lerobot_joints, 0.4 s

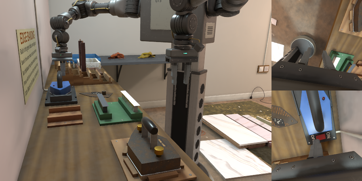R joints 101 83 -123 106 -61 0 -123, 378 -541 100, 9 12 -99, 81 -59 0, 0. L joints 107 29 -120 132 -64 -3 62, 397 209 171, 0 0 -100, 81 -58 0, 38. Torso joints 769. Camera 1180 590 367, -77 -58 -26, -60 80 1
{"right_j1.pos": 100.9, "right_j2.pos": 83.0, "right_j3.pos": -123.0, "right_j4.pos": 106.0, "right_j5.pos": -61.0, "right_j6.pos": -0.2, "right_j7.pos": -122.6, "right_grip.pos": 0, "left_j1.pos": 107.0, "left_j2.pos": 28.8, "left_j3.pos": -120.2, "left_j4.pos": 131.6, "left_j5.pos": -63.9, "left_j6.pos": -2.7, "left_j7.pos": 62.5, "left_grip.pos": 35, "t1.pos": 769.2}

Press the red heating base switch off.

{"right_j1.pos": 89.6, "right_j2.pos": 80.6, "right_j3.pos": -122.6, "right_j4.pos": 101.5, "right_j5.pos": -50.2, "right_j6.pos": -1.3, "right_j7.pos": -125.5, "right_grip.pos": 0, "left_j1.pos": 107.3, "left_j2.pos": 28.9, "left_j3.pos": -120.1, "left_j4.pos": 131.6, "left_j5.pos": -64.0, "left_j6.pos": -2.3, "left_j7.pos": 62.4, "left_grip.pos": 35, "t1.pos": 767.1}
